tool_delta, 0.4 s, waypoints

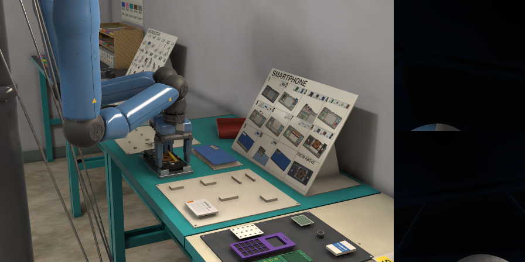R -70 547 1420, -4 100 7, 91 1 41, 78. L -93 542 1509, 0 100 7, -92 3 -40, 6. Base. Camera 585, 0 31 95, 100 0 0

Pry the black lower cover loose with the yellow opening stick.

R501499502500498499501 L503516497496499500494 B500500500
